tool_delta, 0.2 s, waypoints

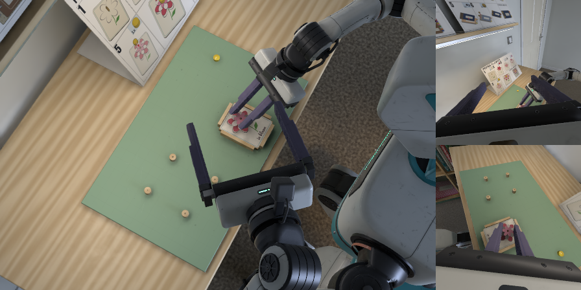R 70 1176 451, -50 81 -30, -52 0 86, 30. L 41 797 296, -23 38 90, 97 -2 26, 128. Camera 1235, 1 95 31, 100 -2 0

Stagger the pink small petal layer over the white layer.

R499500503500500500497
